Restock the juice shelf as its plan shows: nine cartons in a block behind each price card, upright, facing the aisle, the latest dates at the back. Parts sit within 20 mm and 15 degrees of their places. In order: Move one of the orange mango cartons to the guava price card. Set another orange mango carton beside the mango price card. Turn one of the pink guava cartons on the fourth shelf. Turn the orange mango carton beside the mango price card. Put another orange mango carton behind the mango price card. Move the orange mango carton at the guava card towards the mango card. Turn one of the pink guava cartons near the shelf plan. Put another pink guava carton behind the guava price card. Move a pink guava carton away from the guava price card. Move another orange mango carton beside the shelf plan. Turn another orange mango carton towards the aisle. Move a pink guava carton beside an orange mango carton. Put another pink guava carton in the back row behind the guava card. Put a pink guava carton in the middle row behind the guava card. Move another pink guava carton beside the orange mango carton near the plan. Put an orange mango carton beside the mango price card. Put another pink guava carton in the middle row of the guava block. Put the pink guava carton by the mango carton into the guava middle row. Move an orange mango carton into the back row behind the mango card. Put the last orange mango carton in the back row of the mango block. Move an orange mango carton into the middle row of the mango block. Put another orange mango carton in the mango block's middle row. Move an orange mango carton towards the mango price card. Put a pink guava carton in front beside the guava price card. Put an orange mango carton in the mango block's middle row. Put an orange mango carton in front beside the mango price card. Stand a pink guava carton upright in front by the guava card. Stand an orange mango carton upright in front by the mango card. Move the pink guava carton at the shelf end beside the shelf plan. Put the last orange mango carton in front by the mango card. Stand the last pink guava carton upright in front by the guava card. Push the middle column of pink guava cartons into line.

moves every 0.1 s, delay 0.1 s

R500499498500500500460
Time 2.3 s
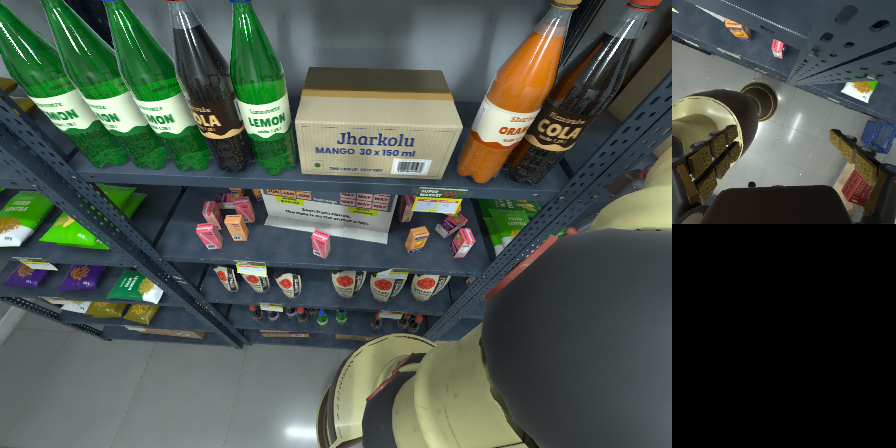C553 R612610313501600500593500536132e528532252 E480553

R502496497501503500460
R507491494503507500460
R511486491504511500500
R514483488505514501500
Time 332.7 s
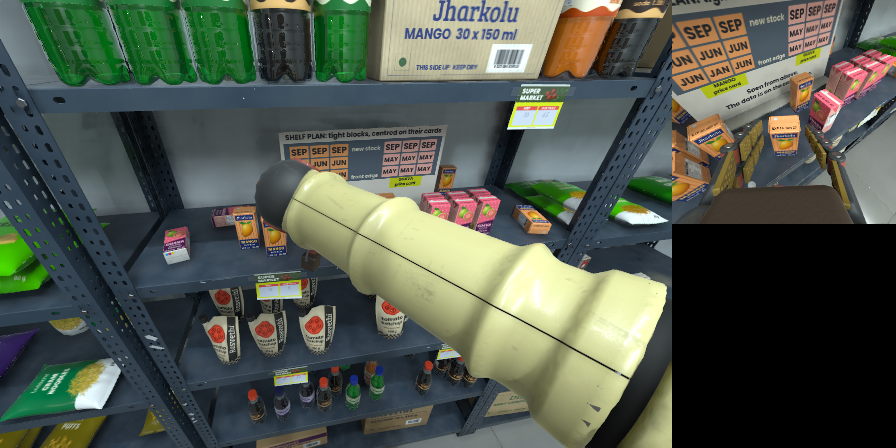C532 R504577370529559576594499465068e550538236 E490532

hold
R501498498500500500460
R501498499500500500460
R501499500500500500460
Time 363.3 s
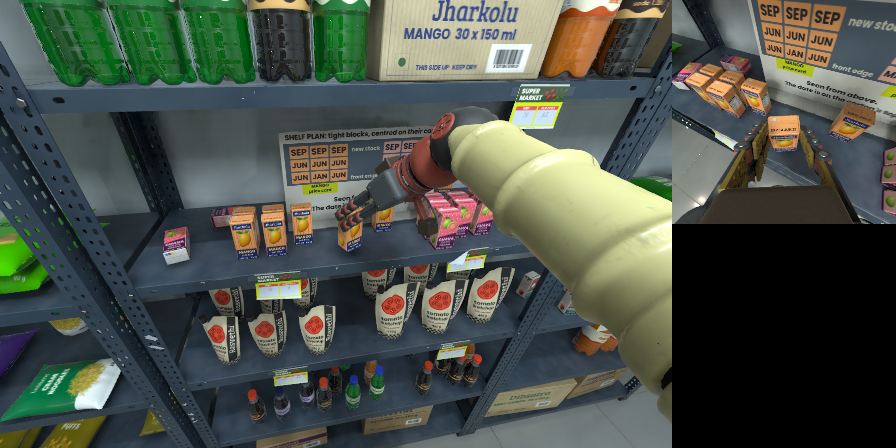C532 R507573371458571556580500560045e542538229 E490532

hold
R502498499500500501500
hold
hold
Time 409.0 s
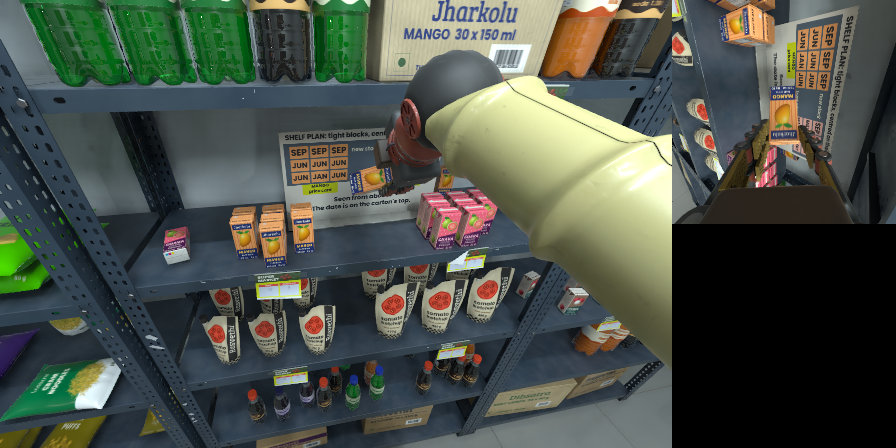C532 R520549369500556583480419555045e550542217 E490532

R458495489501485488500
R458495489502486487500
R458495489502486487500
R458495488502486488500
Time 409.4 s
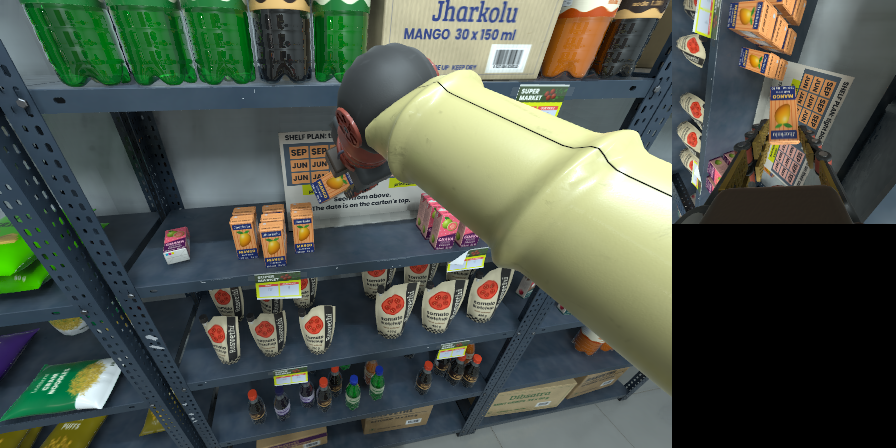C532 R501548365494555583453425546045e556542221 E490532

R458496489502486488500
R459497489502486487500
R459497489502486487500
R459498489502487487500
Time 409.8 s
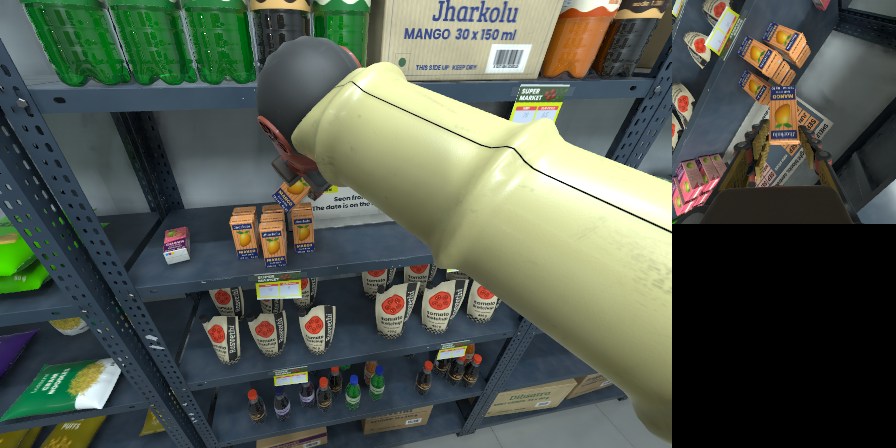C532 R482547360488554583431436532045e558540228 E490532

R460500489503487486500
R463503489503487486500
R466506490502487486500
R470511491502487486500
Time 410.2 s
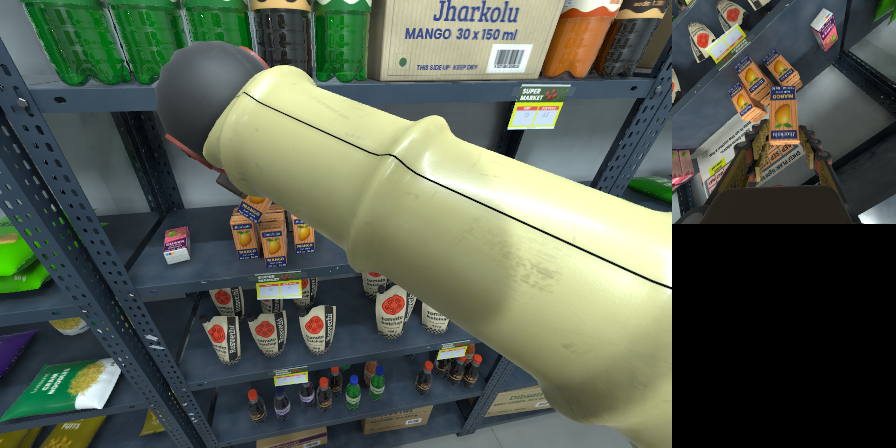C532 R464548356484555582414452515045e555539236 E490532

R473515492502488486500
R479521493502489485500
R483526495501490484500
R487530497501490485500
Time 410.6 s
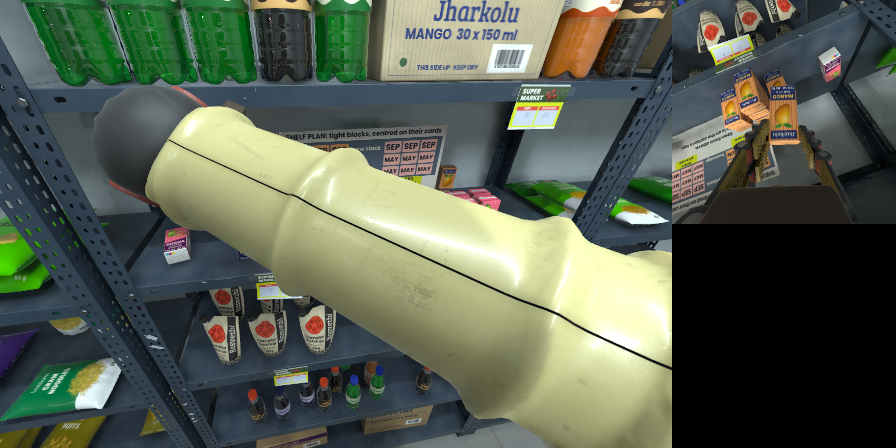C532 R453556353483556581404474499045e551538241 E490532

R490530499501491486500
R494526500501493488500
R497519500501495492500
R500510500500497496500
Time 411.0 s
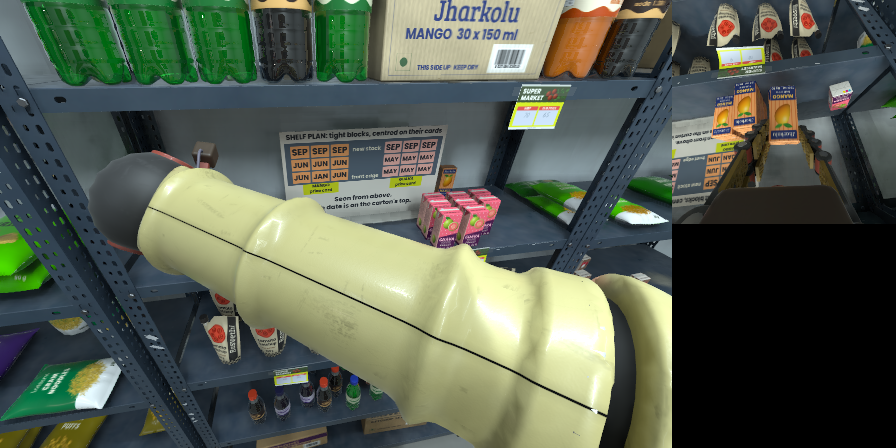C532 R448569353486558580401494487045e548538243 E490532

hold
hold
hold
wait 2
R501498499
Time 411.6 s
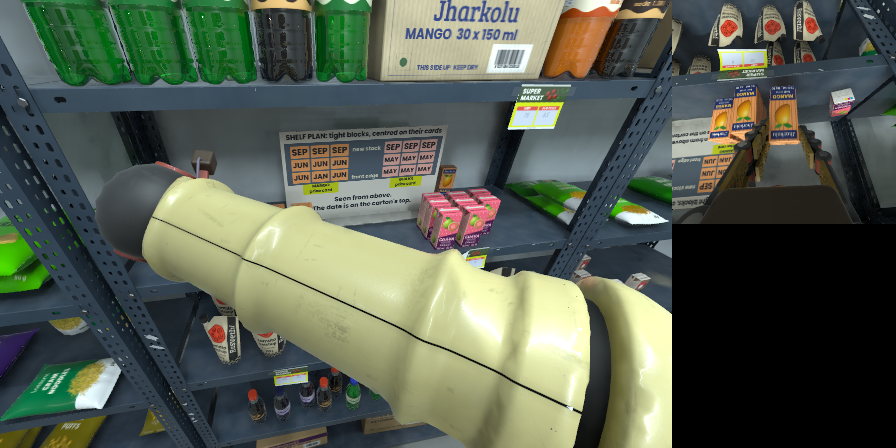C532 R448571353485559580401496485045e548538244 E490532

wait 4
R503498499
R504498499
hold
hold
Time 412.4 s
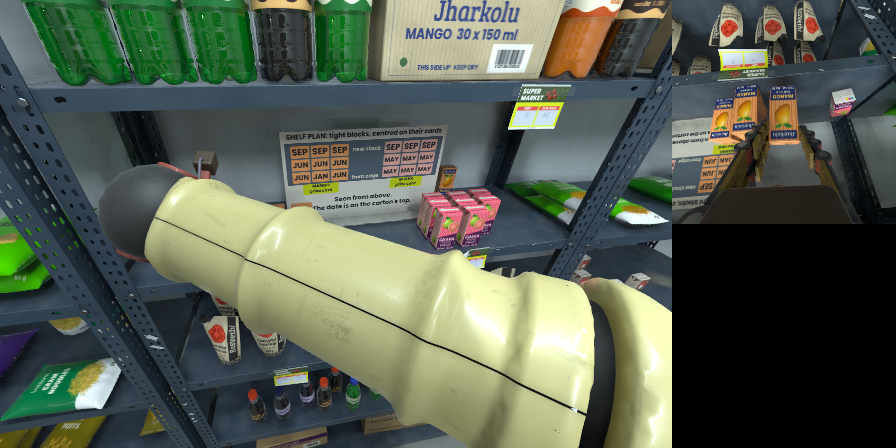C532 R449571353485559580401496485045e548538243 E490532

hold
R501505504501499497500
R501512508501498495500
R502514510
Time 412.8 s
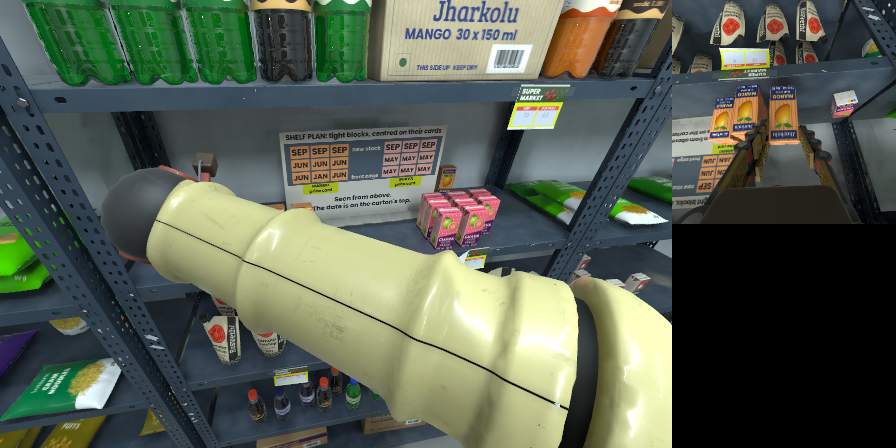C532 R448573355486559580401499484045e547538244 E490532

R504510508500499499510
R504504504500500500505
hold
R501498498500500500500
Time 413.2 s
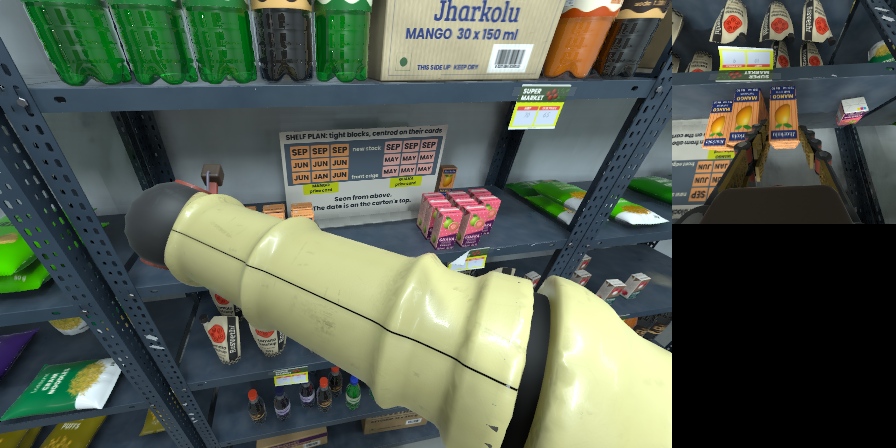C532 R449577358487559580401501483045e546539244 E490532

hold
R502499499
hold
hold
hold
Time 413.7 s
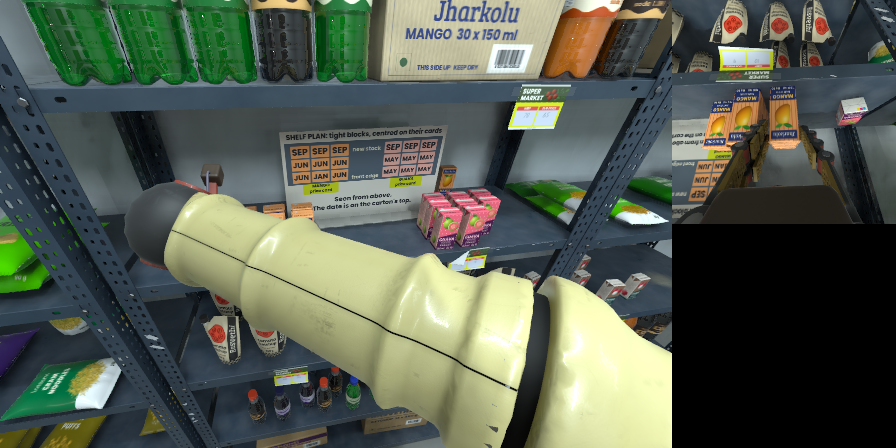C532 R449577358487559580401501483050e546539244 E490532

hold
R502495495
R502492490
R503489487
R502488486500500500518
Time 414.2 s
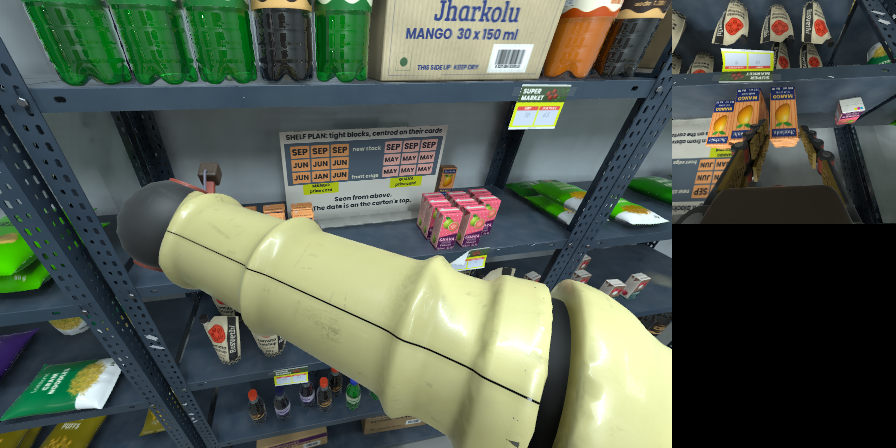C532 R449576355487559580401501483050e547539244 E490532

R496488486499499499500
R487490487498499499500
R478492489497498499500
R470494491495497498500
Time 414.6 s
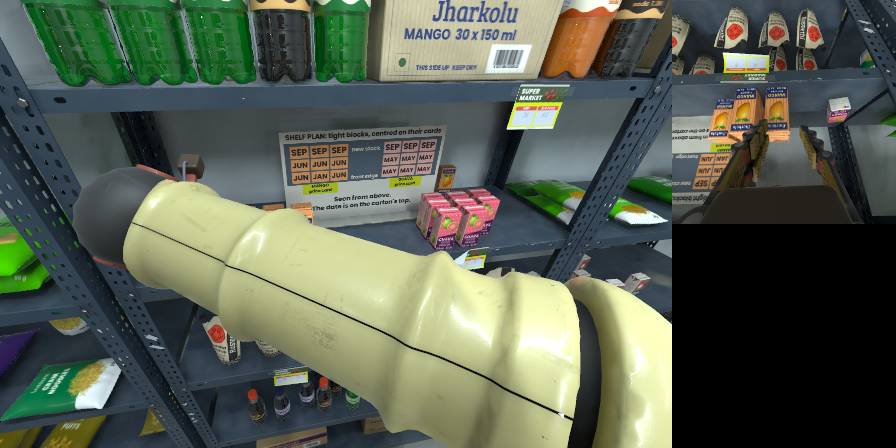C532 R445572350487561578402502482051e547538244 E490532

R467497494495496498500
R468501498495495499500
R472506505494494499500
R476510511493493499500
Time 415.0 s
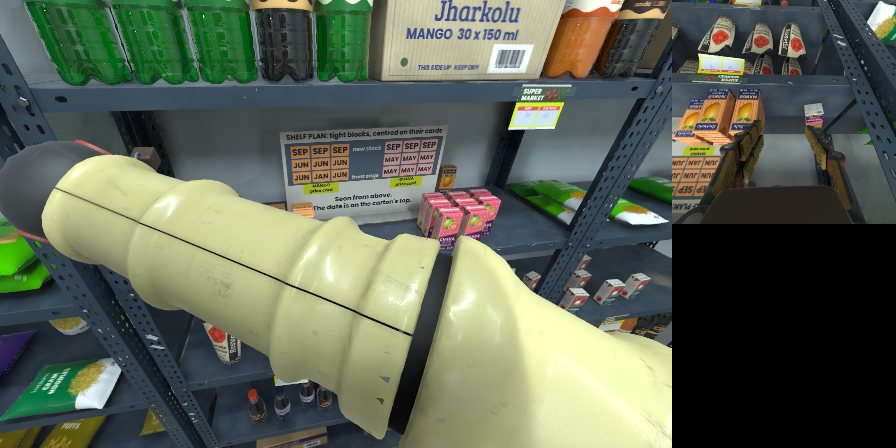C532 R431572348484567572403503476068e537538250 E490532

R476515516492492499500
R475518519492492499500
R478515517493493499500
R484510512495494499500
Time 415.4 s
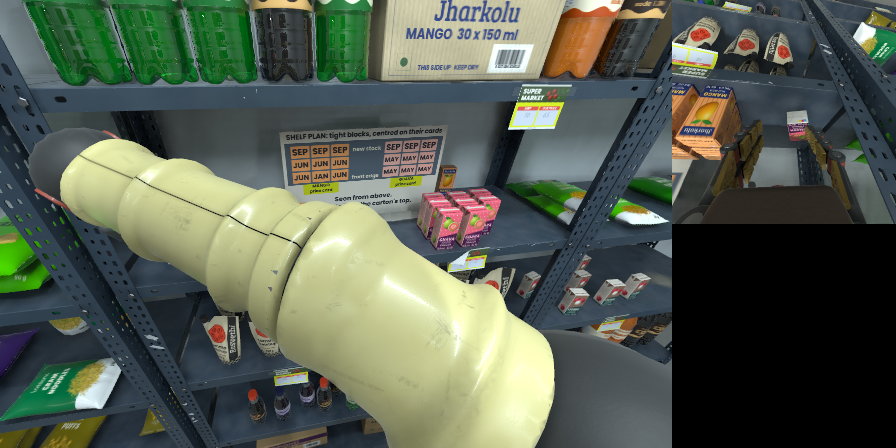C532 R420580356479576561406502465068e525539257 E490532

R493503504497497500500
R500499500
hold
hold
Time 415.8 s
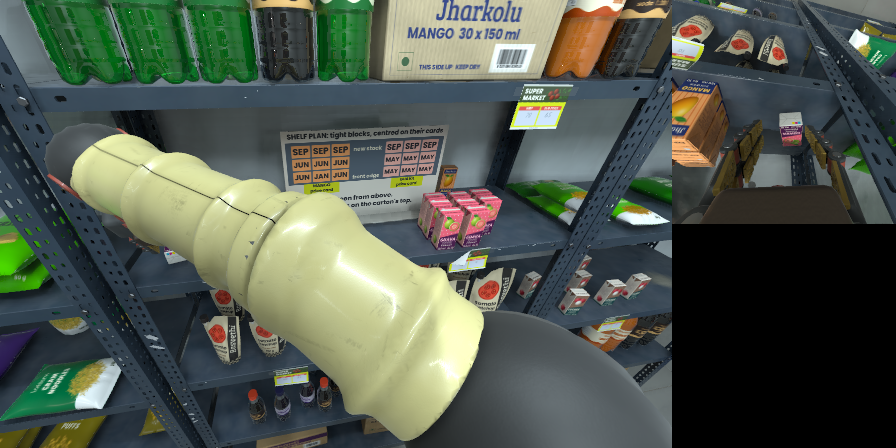C532 R417582358477579557408501461068e520540261 E490532

hold
hold
hold
R494505505498498499500
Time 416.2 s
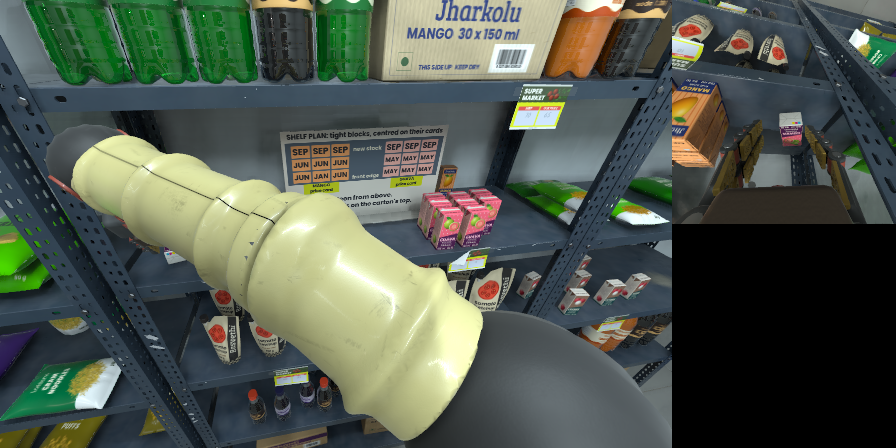C532 R416582358477579557408501461068e520540261 E490532

R486512512496497498500
R484517517496497499500
R488517515498498500500
R495513509499499500500
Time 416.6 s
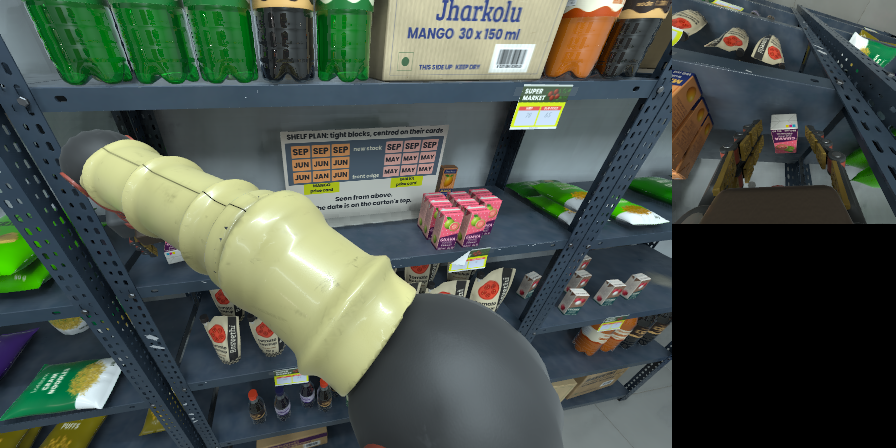C532 R411588363477582552409501458068e514542266 E490532

R499508505
R500503502
hold
hold
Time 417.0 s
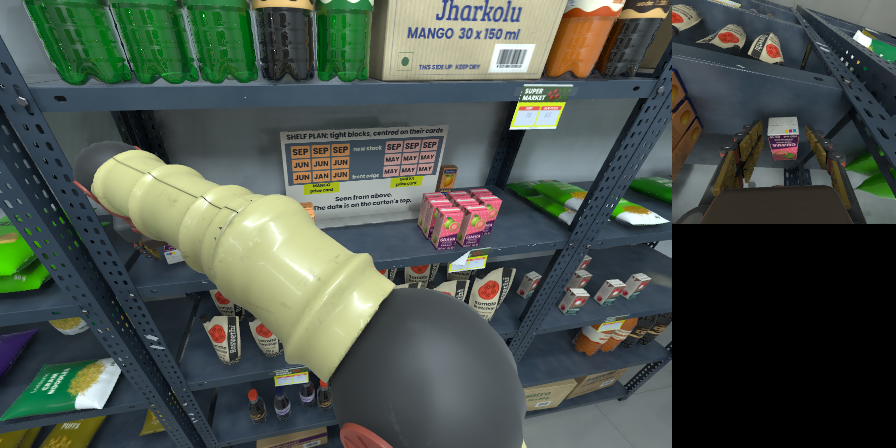C532 R409592366476583551410501457068e511544269 E490532

R502498500500500500460
R502498500500500500460
R501498499500500500460
hold
R501498499501500500460
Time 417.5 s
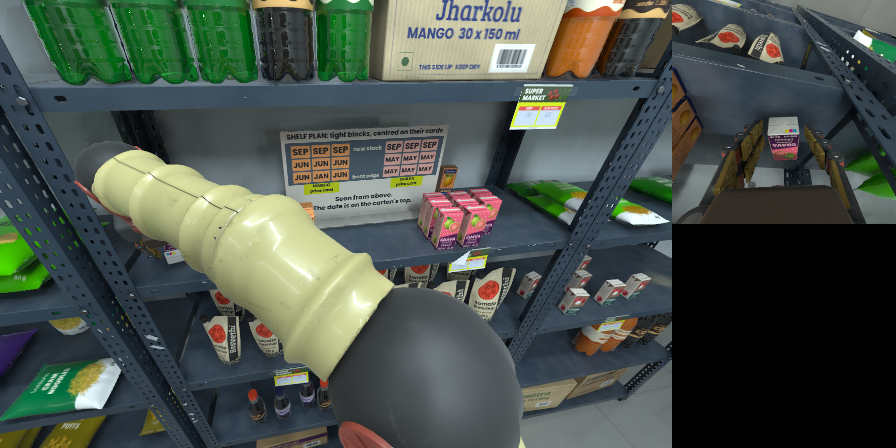C532 R409592366477583551410501457063e511544269 E490532

R502498499501500501460
R502498499500500501460
R502498499500500500490
R502498499500500500490
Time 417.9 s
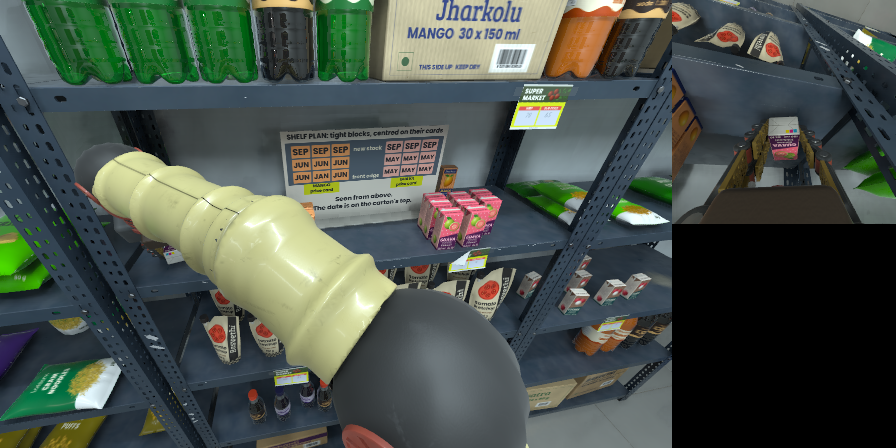C532 R409592366476582552410500457045e511544269 E490532

R501498499500500500490
R501497499
R502490498
R503482498500501501500
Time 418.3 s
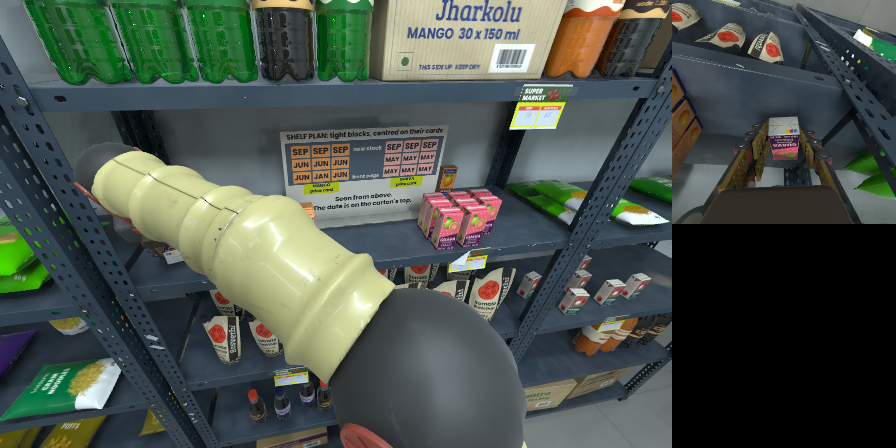C532 R409592366476582552410501457045e511544269 E490532

R506479496500504503500
R508483495500505504500
R505489496501503503500
R502495498
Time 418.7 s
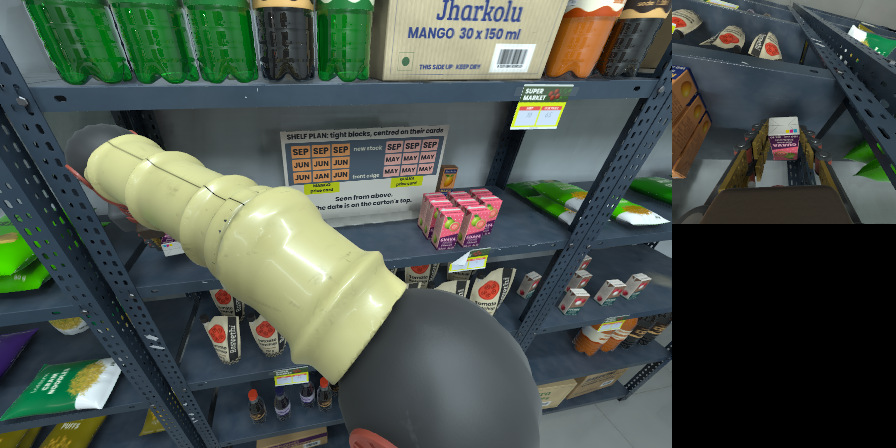C532 R411586365476582552408498461045e513543268 E490532

hold
hold
hold
hold
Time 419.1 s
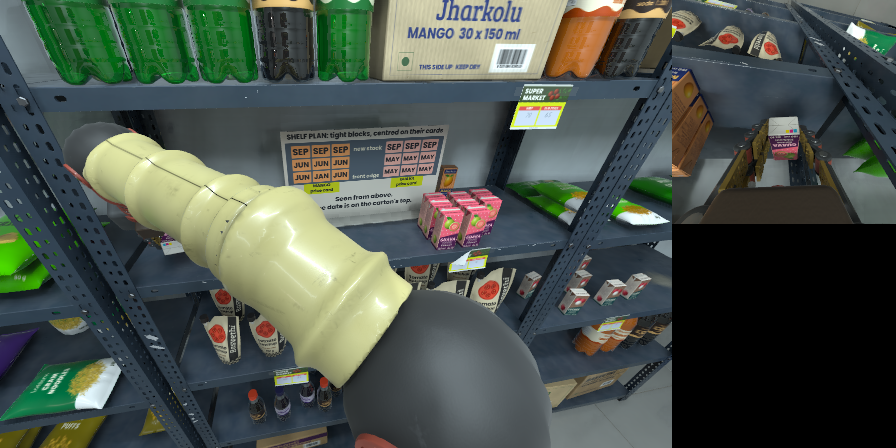C532 R411585365476581553407497462045e513542268 E490532

hold
R506493497500504503500
R510489495500508507500
R515483492500511510500
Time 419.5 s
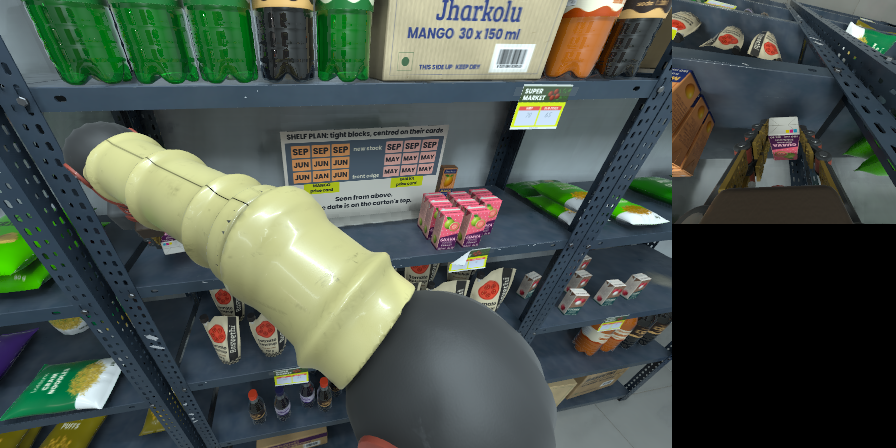C532 R412584364476581553407496464045e514542267 E490532

R519480490499513511500
R519479490499514512500
R519479491499515512500
R519479492499515512500
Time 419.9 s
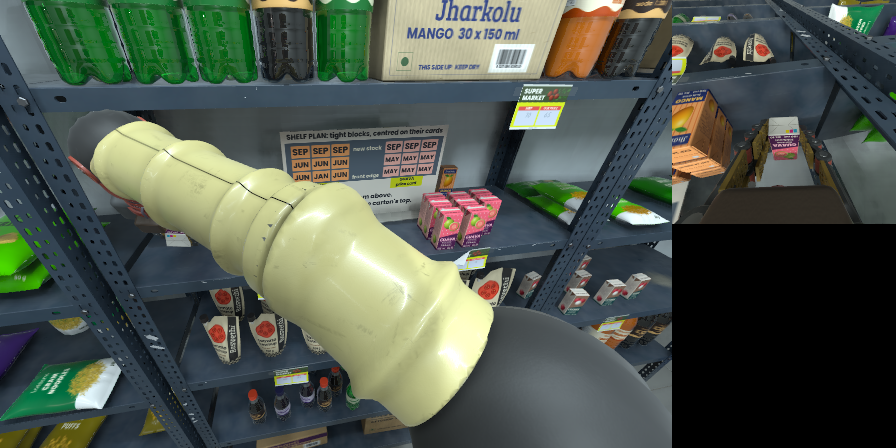C532 R418577361473577557404479482045e522539261 E490532

R520478492499515512500
R520478494498515511500
R521478495498514511500
R521480497498514512500
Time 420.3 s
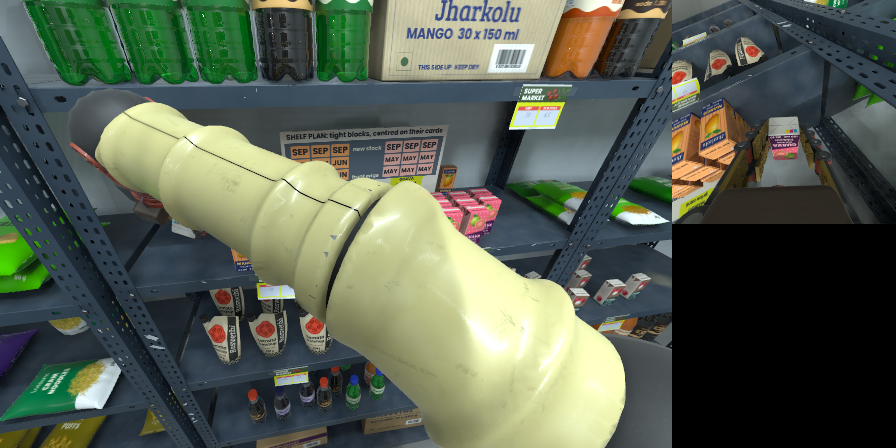C532 R426568358473574562408462505045e529538256 E490532

R522481497497515512500
R523482499496515511500
R523484500496515511500
R524486501496515511500
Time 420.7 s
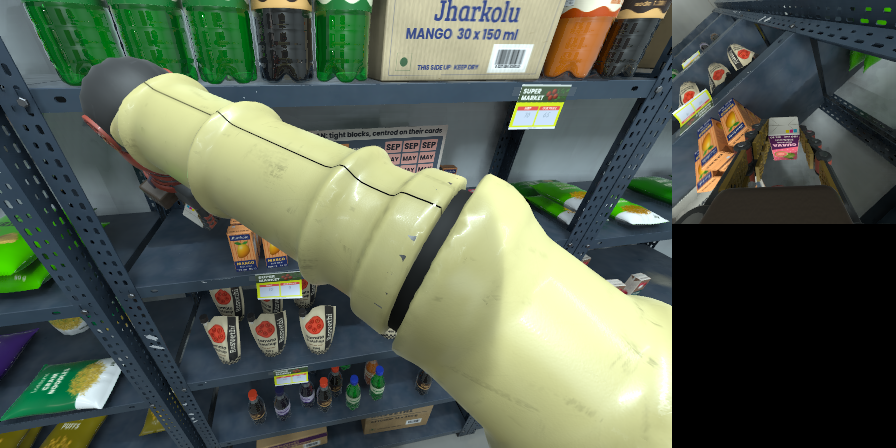C532 R435561358474572564420447527045e535537252 E490532

R524487502496515511500
R525488502495515511500
R525490502495515511500
R525491503495514511500
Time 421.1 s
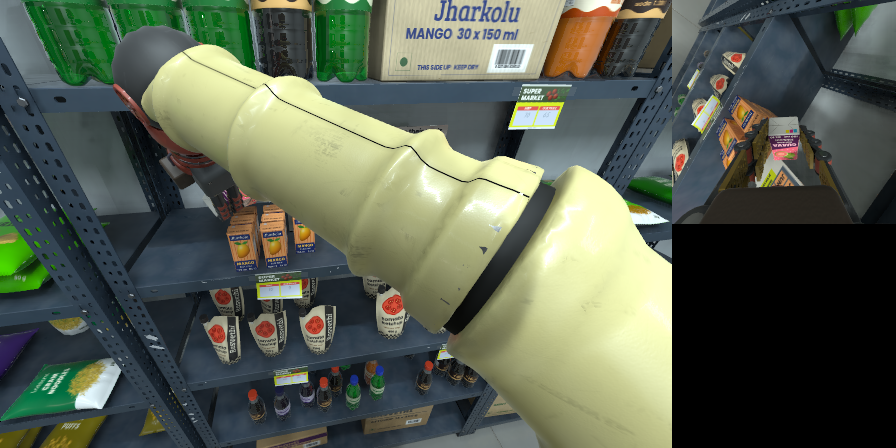C532 R445556359476572565438437547045e539537249 E490532

R525492503495514511500
R525492503495515510500
R525493503495515510500
R524494503495515511500
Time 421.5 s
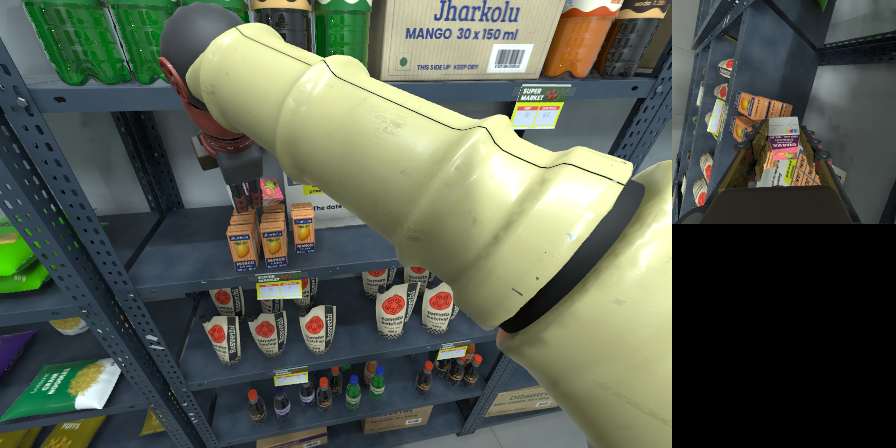C532 R456554361478574564462433564045e542536247 E490532

R525495502494514511500
R526495501494514511500
R525496501494515511500
R524498501494515510500
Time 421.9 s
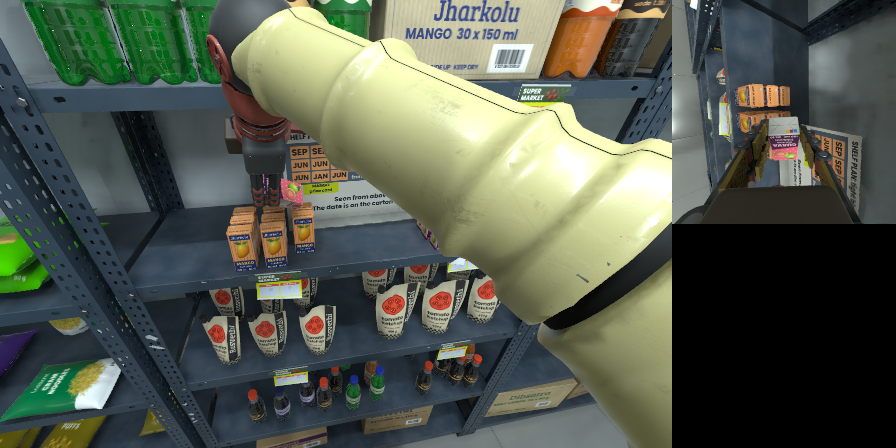C532 R466552362478576562489435575045e544536244 E490532

R523500501494514510500
R522501502494514511500
R521502502494514511500
R520503502494514511500
